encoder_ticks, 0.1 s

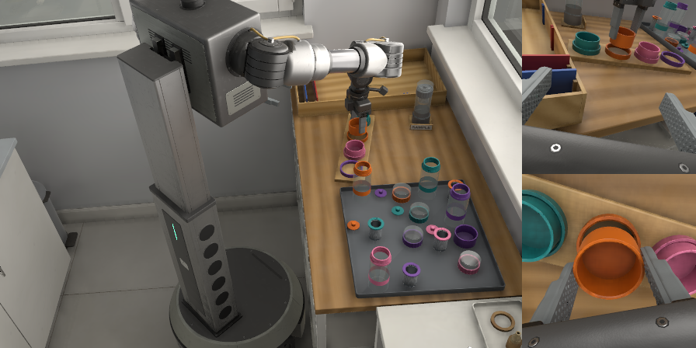R joints 73 18 -106 76 -66 -11 -6, 532 -172 74, 0 0 -100, -44 -90 0, 62. L joints 4 31 -26 90 -41 17 16, 447 123 113, 38 -91 -17, -92 -39 0, 110. Torso joints 911. Base. Camera -691 -1180 1305, 45 59 -68, 74 -67 -9
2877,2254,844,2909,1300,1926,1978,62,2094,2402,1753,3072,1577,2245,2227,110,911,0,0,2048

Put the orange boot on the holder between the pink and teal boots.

2874,2257,844,2909,1306,1925,1974,52,2094,2402,1753,3071,1577,2246,2226,110,911,0,0,2048
